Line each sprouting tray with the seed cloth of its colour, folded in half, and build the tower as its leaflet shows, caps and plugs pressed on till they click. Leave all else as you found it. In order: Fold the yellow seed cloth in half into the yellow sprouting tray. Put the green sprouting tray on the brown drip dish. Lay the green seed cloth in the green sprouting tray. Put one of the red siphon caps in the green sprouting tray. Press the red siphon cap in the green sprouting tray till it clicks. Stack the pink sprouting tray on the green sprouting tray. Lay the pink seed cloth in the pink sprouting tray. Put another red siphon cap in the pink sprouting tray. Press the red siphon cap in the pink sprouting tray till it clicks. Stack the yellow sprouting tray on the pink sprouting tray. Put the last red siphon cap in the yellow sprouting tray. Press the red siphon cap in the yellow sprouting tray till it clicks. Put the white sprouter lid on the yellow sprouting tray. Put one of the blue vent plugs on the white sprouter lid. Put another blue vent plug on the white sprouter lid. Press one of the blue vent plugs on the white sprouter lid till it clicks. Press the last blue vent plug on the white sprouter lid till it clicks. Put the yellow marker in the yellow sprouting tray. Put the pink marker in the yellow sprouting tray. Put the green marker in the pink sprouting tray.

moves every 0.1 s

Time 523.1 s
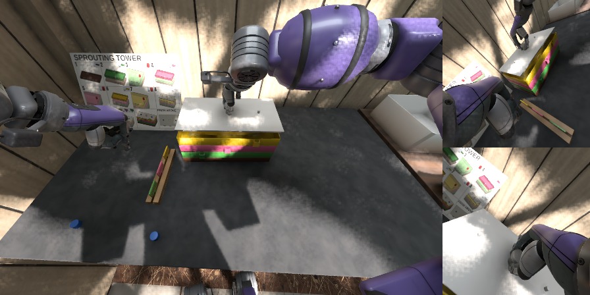C551 R506573353499600503491497600014t515532623i524561625m506561625r490543555e582518308 L439571311498600498450497413000t521456580i518453624m506456574r490459567e378531236

hold
hold
R500502500
R500505500
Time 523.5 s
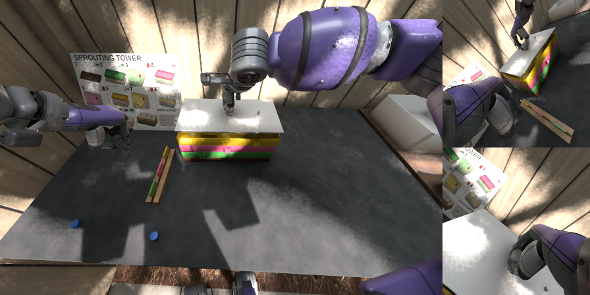C551 R506574353499600503491497600014t515532623i524561625m506561625r490543555e582518308 L439571311498600498450497413000t521456580i518453624m506456574r490459567e378531236

R500506500
R500505500501500500500
R500504500501499500500
R500505500
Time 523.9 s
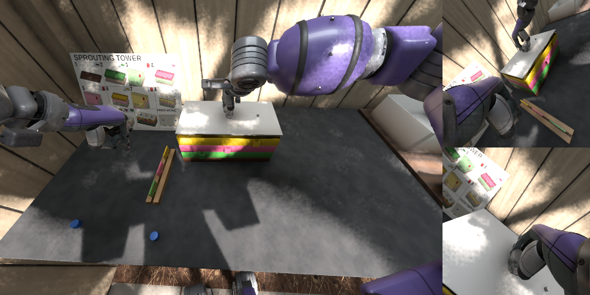C551 R506576353499600504490496599014t515532623i524561625m506561625r490543555e582519308 L439571311498600498450497413000t521456580i518453624m506456574r490459567e378531236

hold
hold
hold
R500500500501500500500t502516495i498491497
R500501500
